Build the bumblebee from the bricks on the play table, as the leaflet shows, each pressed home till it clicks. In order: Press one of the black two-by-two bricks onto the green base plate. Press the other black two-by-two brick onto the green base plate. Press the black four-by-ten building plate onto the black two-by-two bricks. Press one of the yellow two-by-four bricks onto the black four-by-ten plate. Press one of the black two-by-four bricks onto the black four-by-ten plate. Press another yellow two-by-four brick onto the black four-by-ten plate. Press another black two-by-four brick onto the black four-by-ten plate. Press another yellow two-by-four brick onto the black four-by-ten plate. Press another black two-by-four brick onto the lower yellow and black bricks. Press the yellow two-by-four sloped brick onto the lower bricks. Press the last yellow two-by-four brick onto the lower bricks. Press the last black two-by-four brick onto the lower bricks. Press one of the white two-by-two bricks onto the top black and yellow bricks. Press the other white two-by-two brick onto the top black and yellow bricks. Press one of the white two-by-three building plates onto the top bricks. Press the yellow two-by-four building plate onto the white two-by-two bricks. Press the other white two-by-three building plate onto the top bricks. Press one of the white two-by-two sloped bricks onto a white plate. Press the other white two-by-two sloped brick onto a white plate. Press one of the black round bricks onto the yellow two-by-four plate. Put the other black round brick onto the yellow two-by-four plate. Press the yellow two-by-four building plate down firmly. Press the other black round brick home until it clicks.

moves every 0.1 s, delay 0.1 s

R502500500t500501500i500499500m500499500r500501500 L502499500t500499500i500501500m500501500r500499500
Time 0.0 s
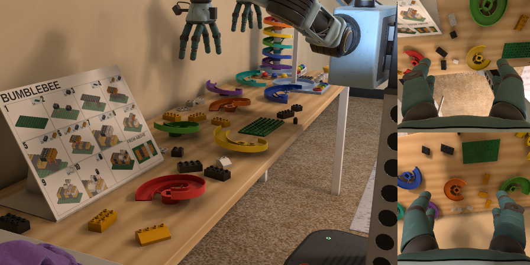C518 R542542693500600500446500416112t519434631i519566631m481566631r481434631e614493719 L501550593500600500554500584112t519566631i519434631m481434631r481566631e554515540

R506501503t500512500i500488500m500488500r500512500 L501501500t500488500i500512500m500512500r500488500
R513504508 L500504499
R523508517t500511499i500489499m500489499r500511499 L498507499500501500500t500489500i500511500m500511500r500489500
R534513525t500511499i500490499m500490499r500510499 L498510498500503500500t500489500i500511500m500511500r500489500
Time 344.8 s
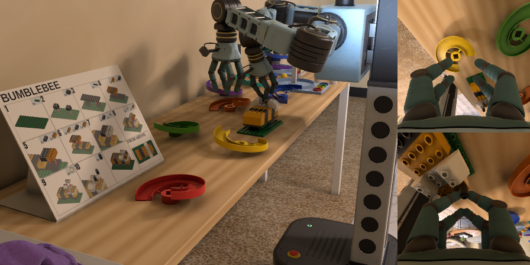C518 R560599678531593521447498584007t519489630i519512631m481504630r481495630e573533735 L520578604501600500443500582038t518527631i519473631m481474631r481526631e568543549

R502500502t500524487i498461472m500468475r500532475
R502501501t500518492i498468480m500475483r500525483
R502502501t500514494i498473485m500481488r500520488
R502503500t500515494i498473485
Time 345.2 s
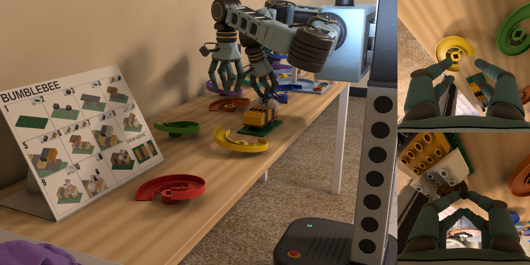C518 R560599678531593521446498584008t519488631i519513631m481505630r481495630e574533735 L520578604501600500443500582038t518527631i519473631m481474631r481526631e568543549

Rt500519491i498469481m500476484r500525483
Rt500522489i498464476m500471479r500529479
Rt500525487i498461472m500468475r500532475
Rt500527484i499458467m500464471r500536470
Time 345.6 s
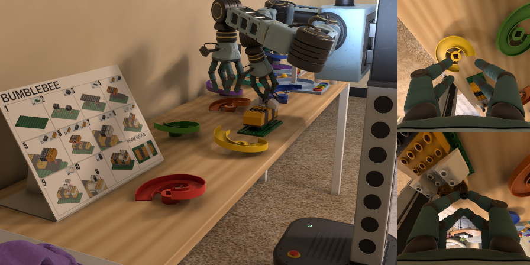C518 R560599678530593521447498585008t519489631i519513631m481505630r481495630e574533736 L520578604501600500443500582038t518527631i519473631m481474631r481526631e568543549

Rt500530481i499455462m500462466r500538465
Rt500531480i499454459m500461463r500539463
R501500500i499454459
R501498500t500530481i499454459
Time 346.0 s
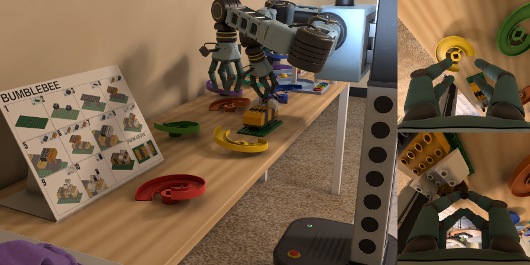C518 R560599678530593521447498585007t519489630i519512631m481505629r481496630e574533736 L520578604501600500443500582038t518527631i519473631m481474631r481526631e568543549

R502497501i499454459m500461464
Rt500528483i499456463m500463467r500537467
R502500501t500524488i498461472m500468476r500532476
R502502501t500518492i498468480m500475484r500525483
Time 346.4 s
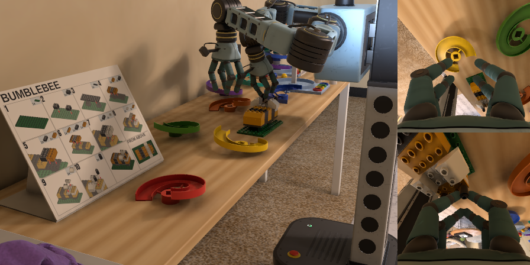C518 R560598678531593521446498584007t519489630i519512631m481505629r481496630e574533736 L520578604501600500443500582038t518527631i519473631m481474631r481526631e568543549

R501503500t500514494i498473485m500480488r500520488
R501503500i498473485
Ri498473485
Rt501517493i498471483m500478486r500523486
